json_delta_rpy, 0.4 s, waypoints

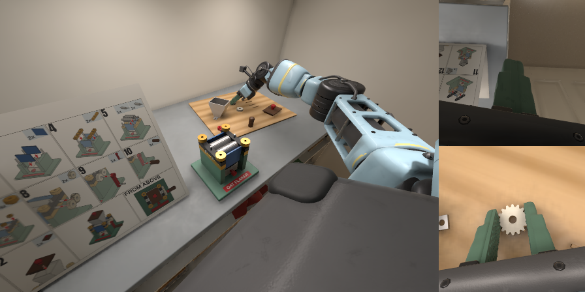R 676 -585 25, 62 25 -74, 37 -93 -1, 28. L 374 362 248, 0 0 -100, 26 97 0, 0. Base. Head -42 44. Camera 191 -55 386, 54 -48 -69, -67 -75 0

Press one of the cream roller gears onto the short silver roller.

{"right": {"position": {"x": -8.8, "y": 7.3, "z": 41.8}, "rotation": {"roll": 5.0, "pitch": 0.8, "yaw": -3.3}, "grip": 0.00}, "left": {"position": {"x": 3.0, "y": -44.8, "z": 3.4}, "rotation": {"roll": -2.3, "pitch": 0.2, "yaw": 0.5}}, "base": {"forward": 0.0, "left": -0.1, "turn_left": 0.0}}
